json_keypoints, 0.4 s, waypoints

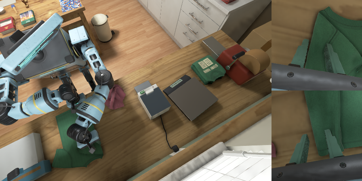R 440 88 46, 13 1 -99, 9 -100 0, 33. L 697 100 43, 25 3 -97, 9 -100 -1, 33. Base. Camera 840 363 874, -40 10 -91, 39 92 -7
{"right": {"points": [424.2, 86.5, 164.9, 437.9, 114.3, 45.9, 442.8, 61.4, 46.0]}, "left": {"points": [667.4, 96.0, 159.7, 699.6, 73.1, 43.3, 694.8, 126.1, 43.7]}, "base": [0.0, 0.0, 0.000]}

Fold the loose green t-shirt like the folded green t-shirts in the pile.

{"right": {"points": [424.6, 85.0, 139.5, 439.0, 113.6, 20.8, 444.0, 60.6, 20.6]}, "left": {"points": [671.1, 97.6, 136.6, 703.8, 73.5, 20.5, 699.5, 126.6, 20.5]}, "base": [-0.1, -0.2, 0.000]}
